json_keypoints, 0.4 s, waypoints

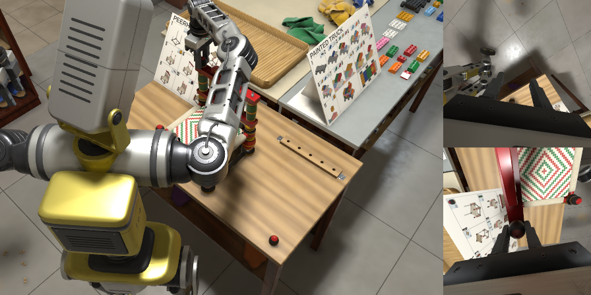R 596 -150 1030, 0 0 -100, -85 53 0, 30. L 349 380 1079, 0 0 -100, 100 6 0, 54. Base. Camera -456 -288 1899, 62 4 -78, 7 -100 0
{"right": {"points": [596.5, -150.3, 1150.2, 617.6, -163.2, 1030.1, 574.8, -136.8, 1030.3]}, "left": {"points": [348.8, 380.1, 1199.3, 386.3, 381.6, 1079.4, 312.4, 377.5, 1079.1]}, "base": [0.0, 0.0, 0.000]}

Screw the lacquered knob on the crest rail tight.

{"right": {"points": [596.7, -151.0, 1150.2, 628.8, -153.8, 1030.1, 563.8, -148.0, 1030.3]}, "left": {"points": [348.9, 379.9, 1199.4, 386.4, 381.5, 1079.5, 312.4, 377.4, 1079.2]}}
